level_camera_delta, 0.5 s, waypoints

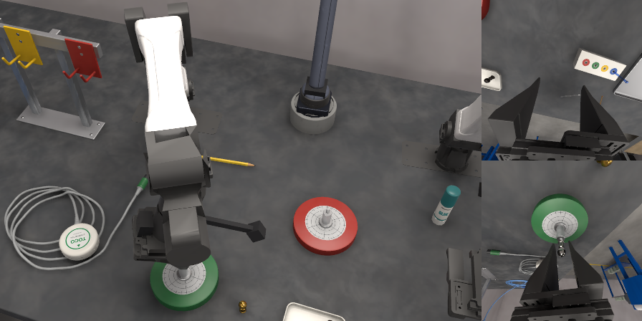R -106 750 409, -33 94 -4, 17 2 -98, 25. L 347 716 349, -2 100 3, 98 3 -22, 75. Camera 827, -1 77 64, 100 2 0

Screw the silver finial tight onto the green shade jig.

R497500505503371496500 L500500500
